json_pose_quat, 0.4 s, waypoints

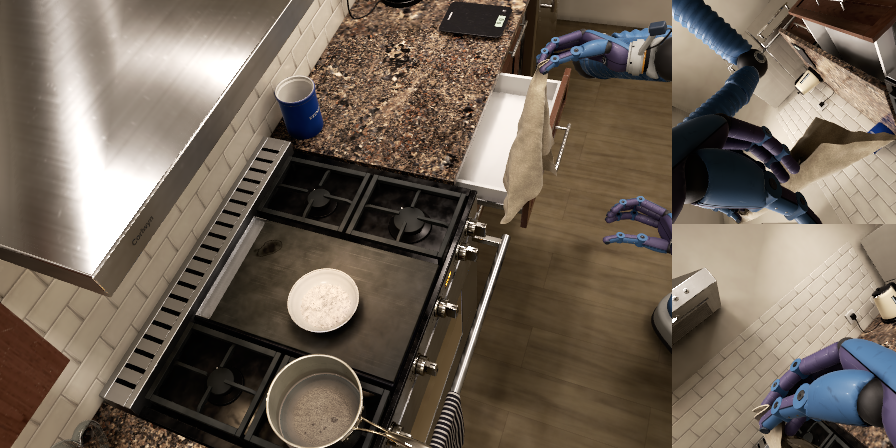R 816 -239 1460, 99 -9 -11, -9 -100 0, 0, tips 14 38 144, 23 52 142, 6 54 143, -11 46 138. L 783 -5 1185, 78 -63 0, 63 78 -1, 43, tips 14 -12 144, 23 -70 142, 6 -71 142, -11 -72 137. Camera 1418 565 2310, -9 -61 -79, -92 36 -17
{"right": {"position": [0.816, -0.239, 1.460], "rotation": [0.028, 0.743, -0.034, 0.668], "gripper": 0.000, "thumb": [0.014, 0.038, 0.144], "index": [0.023, 0.052, 0.142], "middle": [0.006, 0.054, 0.143], "ring": [-0.011, 0.046, 0.138]}, "left": {"position": [0.783, -0.005, 1.185], "rotation": [0.666, 0.233, 0.668, -0.237], "gripper": 0.043, "thumb": [0.014, -0.012, 0.144], "index": [0.023, -0.070, 0.142], "middle": [0.006, -0.071, 0.142], "ring": [-0.011, -0.072, 0.137]}}

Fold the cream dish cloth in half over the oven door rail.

{"right": {"position": [0.816, -0.237, 1.461], "rotation": [0.029, 0.742, -0.030, 0.670], "thumb": [0.017, 0.061, 0.140], "index": [0.020, 0.038, 0.137], "middle": [0.005, 0.045, 0.139], "ring": [-0.011, 0.047, 0.138]}, "left": {"position": [0.782, -0.005, 1.186], "rotation": [0.666, 0.234, 0.667, -0.237], "thumb": [0.014, -0.012, 0.145], "middle": [0.006, -0.070, 0.142], "ring": [-0.011, -0.071, 0.137]}}
